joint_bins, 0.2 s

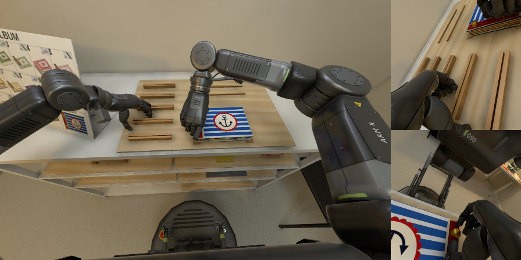R joints 99 21 -87 88 128 -95 -93, 396 -31 894, -1 1 -100, -95 30 1, 16, tips 17 25 107, 17 69 108, 6 44 74, -10 40 66, -21 39 60. L joints 76 62 -61 120 79 -66 11, 461 187 883, 1 0 -100, -70 71 -1, 69, tips 15 -4 124, 21 -88 125, 5 -89 125, -13 -89 122, -27 -92 108. Torso joints 197. Base. Head -3 47. Camera 141 -3 1270, 57 -4 -82, -5 -100 1

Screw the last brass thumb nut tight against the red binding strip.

128 127 128 128 128 126 125 44 128 128 128 128 128 128 128 128 128 128 128 128 128 128 128 128 128 128 128 128 128 128 183 128 128 128 128 128 128 128 128 128 128 128 128 128 128 128 128 128 128 128 128 128
